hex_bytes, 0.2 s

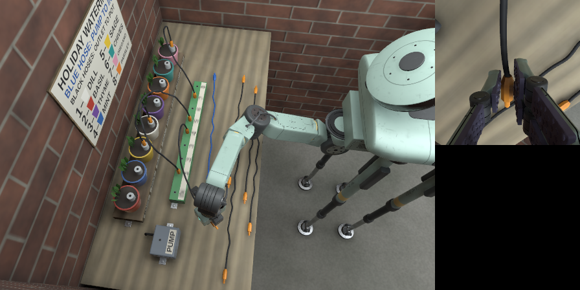R -27 1029 245, -1 100 2, 78 0 62, 13. Base. Camera 1131, 0 89 45, 100 0 0

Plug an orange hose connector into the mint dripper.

8EE7E66AF82896C6C7FFF800800800
